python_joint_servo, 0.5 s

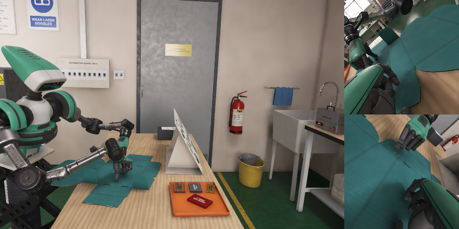R joints 54 17 -33 87 68 -89 -52, 535 -25 -1, 2 4 -100, -1 100 3, 27, tips 16 18 106, 16 76 108, 6 44 74, -10 40 66, -22 39 60. L joints 33 52 -22 111 96 -78 -56, 440 169 2, -1 -16 -99, -4 99 -16, 30, tips 17 -15 107, 16 -76 107, 6 -44 75, -10 -40 66, -22 -39 59. Torso joints 170. Base. Camera 965 -1102 546, -17 97 -20, 98 18 3
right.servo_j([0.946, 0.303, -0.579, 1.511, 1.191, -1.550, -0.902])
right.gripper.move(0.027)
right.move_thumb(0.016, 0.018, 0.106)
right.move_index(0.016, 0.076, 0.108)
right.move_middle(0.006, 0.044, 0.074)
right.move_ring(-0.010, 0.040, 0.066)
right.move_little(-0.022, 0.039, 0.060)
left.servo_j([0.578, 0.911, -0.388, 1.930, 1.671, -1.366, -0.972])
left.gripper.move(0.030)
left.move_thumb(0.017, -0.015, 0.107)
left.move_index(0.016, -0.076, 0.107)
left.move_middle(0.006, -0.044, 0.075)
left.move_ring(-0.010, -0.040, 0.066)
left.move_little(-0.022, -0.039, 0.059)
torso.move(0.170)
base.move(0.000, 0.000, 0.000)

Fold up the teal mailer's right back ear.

right.servo_j([0.925, 0.301, -0.575, 1.489, 1.203, -1.532, -0.929])
right.gripper.move(0.029)
right.move_thumb(0.018, 0.015, 0.108)
right.move_little(-0.021, 0.039, 0.060)
left.servo_j([0.678, 0.886, -0.397, 1.975, 1.687, -1.416, -0.854])
left.gripper.move(0.012)
left.move_thumb(0.016, -0.023, 0.104)
left.move_index(0.016, -0.076, 0.108)
left.move_little(-0.021, -0.039, 0.059)
torso.move(0.169)
